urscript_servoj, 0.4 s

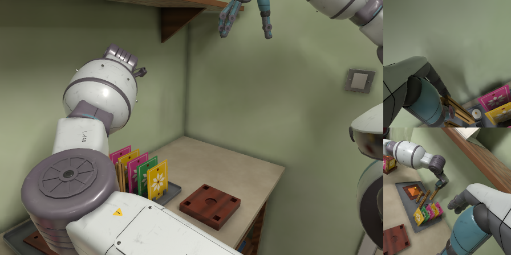R joints 28 123 43 85 134 -85 -12, 597 -418 1398, 0 0 -100, 82 57 0, 119, tips 21 -14 152, 30 130 154, 6 130 155. L joints 133 8 -75 63 59 -86 55, 948 -111 1086, 1 -1 -100, -100 -3 -1, 4, tips 22 -41 153, 24 -76 154, 9 -54 82. Torso joints 293. Base. Camera 283 418 1411, 48 -80 -37, -85 -53 4
servoj([0.4851, 2.1456, 0.7512, 1.4814, 2.3392, -1.4856, -0.2142]) # right
rq_move(0) # right
set_thumb([0.021, -0.014, 0.152]) # right
set_index([0.030, 0.130, 0.154]) # right
set_middle([0.006, 0.130, 0.155]) # right
servoj([2.3283, 0.1353, -1.3163, 1.1081, 1.0306, -1.4976, 0.9531]) # left
rq_move(247) # left
set_thumb([0.022, -0.041, 0.153]) # left
set_index([0.024, -0.076, 0.154]) # left
set_middle([0.009, -0.054, 0.082]) # left
set_torso([0.293])
set_base([0.000, 0.000, 0.0000])

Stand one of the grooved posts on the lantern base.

servoj([0.4901, 2.1485, 0.7463, 1.4779, 2.3437, -1.4857, -0.2172]) # right
servoj([2.3792, 0.1054, -1.3045, 1.1353, 1.0714, -1.5657, 0.9989]) # left
rq_move(255) # left
set_thumb([0.023, -0.052, 0.150]) # left
set_index([0.025, -0.066, 0.151]) # left
set_middle([0.009, -0.055, 0.079]) # left
set_torso([0.292])
set_base([0.000, 0.000, 0.0002])
